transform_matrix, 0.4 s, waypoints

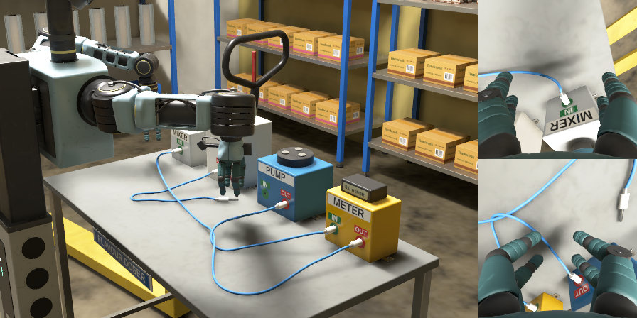R 397 -217 910, 0 -1 -100, 72 69 -1, 40, tips 19 -28 131, 19 28 131, -19 28 131, -19 -29 131. L 435 294 927, 3 -1 -100, 45 89 1, 112, tips 19 66 131, 19 -66 131, -19 -66 131, -19 67 131. Base. Camera -508 -1514 1568, 55 76 -34, 81 -58 -1
right matrix: -0.690 0.724 -0.003 0.397 0.724 0.690 -0.006 -0.217 -0.002 -0.007 -1.000 0.910; gripper: 0.040; thumb: 0.019 -0.028 0.131; index: 0.019 0.028 0.131; middle: -0.019 0.028 0.131; ring: -0.019 -0.029 0.131
left matrix: -0.893 0.450 0.025 0.435 0.450 0.893 -0.006 0.294 -0.025 0.006 -1.000 0.927; gripper: 0.112; thumb: 0.019 0.066 0.131; index: 0.019 -0.066 0.131; middle: -0.019 -0.066 0.131; ring: -0.019 0.067 0.131
base: 0.000 0.000 0.000

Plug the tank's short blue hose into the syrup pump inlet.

right matrix: -0.772 0.636 -0.001 0.429 0.636 0.772 -0.002 -0.098 -0.001 -0.002 -1.000 0.890; gripper: 0.041; thumb: 0.019 -0.029 0.131; index: 0.019 0.029 0.131; middle: -0.019 0.029 0.131
left matrix: -0.417 0.909 0.001 0.360 0.909 0.417 0.001 0.365 0.001 0.001 -1.000 1.006; thumb: 0.019 0.066 0.132
base: 0.000 0.000 -0.001
